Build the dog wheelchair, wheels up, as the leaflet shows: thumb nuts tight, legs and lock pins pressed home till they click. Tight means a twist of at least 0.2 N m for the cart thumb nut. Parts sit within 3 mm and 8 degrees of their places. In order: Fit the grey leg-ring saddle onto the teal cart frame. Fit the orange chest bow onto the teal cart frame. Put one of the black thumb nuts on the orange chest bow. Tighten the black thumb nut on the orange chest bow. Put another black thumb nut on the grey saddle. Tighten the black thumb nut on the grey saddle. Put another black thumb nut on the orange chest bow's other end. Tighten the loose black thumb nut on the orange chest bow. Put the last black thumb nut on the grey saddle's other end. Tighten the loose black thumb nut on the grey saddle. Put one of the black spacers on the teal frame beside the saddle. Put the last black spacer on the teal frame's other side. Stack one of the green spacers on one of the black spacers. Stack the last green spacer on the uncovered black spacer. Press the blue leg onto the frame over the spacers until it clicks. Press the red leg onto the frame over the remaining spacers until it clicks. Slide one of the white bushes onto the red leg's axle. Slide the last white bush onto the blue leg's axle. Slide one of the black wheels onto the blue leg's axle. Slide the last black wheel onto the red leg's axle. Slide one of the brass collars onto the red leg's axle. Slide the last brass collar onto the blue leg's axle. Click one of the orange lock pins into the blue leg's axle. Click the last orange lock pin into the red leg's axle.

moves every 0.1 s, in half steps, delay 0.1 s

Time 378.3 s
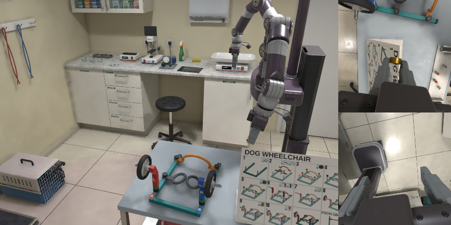C526 R613642731501600499530500596094e635531693 L574646478476597509538501593021e604546524

L437574437494504542500
L443576442491504540500
L451572448490504536500
L460560456490502528500
L472544469491500519500
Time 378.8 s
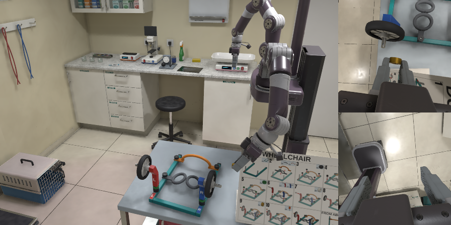C526 R613642730501600499530500596094e635531693 L556667460443582508539519590021e603577506

L482528480493500512500
L491514490496500507500
L496506495
L498502499499500502500
hold
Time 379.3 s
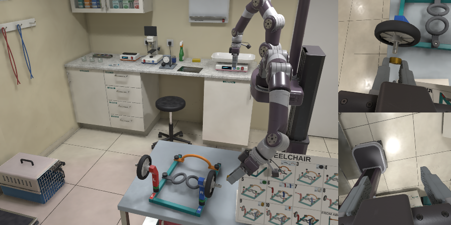C526 R613642731501600499530500596094e635532693 L552673456437577505538525589021e603584504

hold
hold
hold
hold
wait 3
L494512502
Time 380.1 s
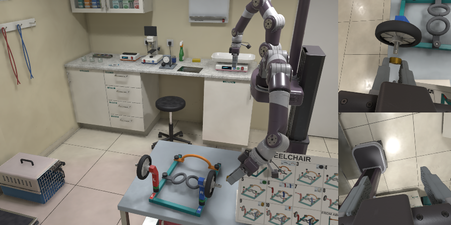C526 R613642730501600499530500596094e635531693 L552673455436577505538526589021e603584504

L490528501
L487536500
L487536498498498499500
L491526497
L496514499
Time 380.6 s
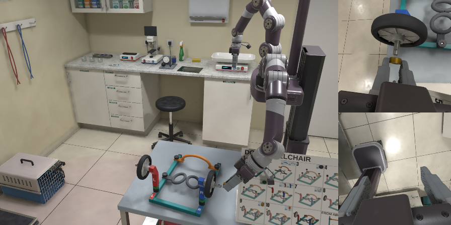C526 R613642730501600499530500596094e635531693 L549682455437577504538526589021e601592503

L495504504
L493498506
L492498507
L491498505
L491498505
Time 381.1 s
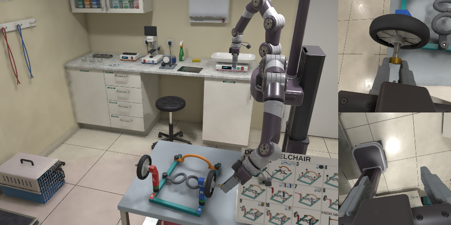C526 R613642731501600499530500596094e635531693 L547683455437578504537526589021e599594504

L492498507
hold
hold
hold
hold
hold
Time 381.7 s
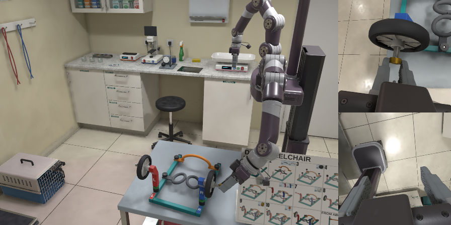C526 R613642730501600499530500596094e635531693 L546683456437577504537526589021e598593504

hold
hold
hold
hold
hold
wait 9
